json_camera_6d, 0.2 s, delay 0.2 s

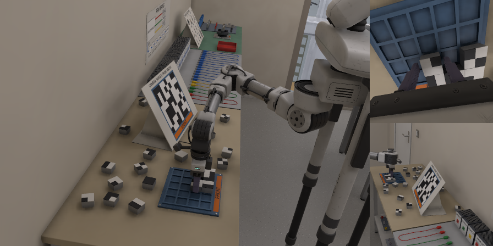R 43 219 1265, -7 88 47, 14 -46 88, 55. Base. Camera 818, 7 -88 -47
{"arm": {"position": [0.043, 0.219, 1.265], "rotation": [-0.987, -0.127, 0.093, 0.142, -0.460, 0.876], "gripper": 0.055}, "base": [0.000, 0.000, 0.000]}

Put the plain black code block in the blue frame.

{"arm": {"position": [0.033, 0.192, 1.251], "rotation": [-0.997, -0.079, 0.002, 0.040, -0.470, 0.882], "gripper": 0.060}, "base": [0.000, 0.000, 0.000]}
